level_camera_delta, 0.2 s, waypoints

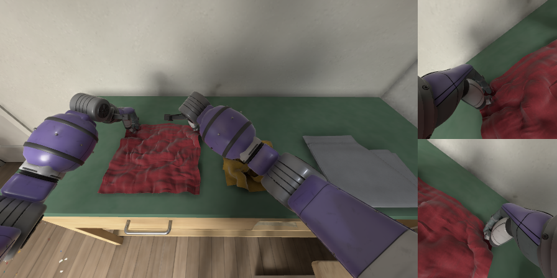R -53 460 452, -1 100 1, 0 -1 100, 0, tips 16 52 117, 20 60 124, 4 57 122, -13 61 121. L -306 459 454, 0 100 1, -1 1 -100, 6, tips 16 -41 122, 21 -59 124, 4 -65 125, -13 -60 122. Base. Head 0 49. Camera 605, 0 75 66, 100 0 0

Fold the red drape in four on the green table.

R500504495499499500507t499487507i501505502m500501503r500494501 L499505495499501500494t503476488i500515494m501512497r500503500 B500500500 E503499
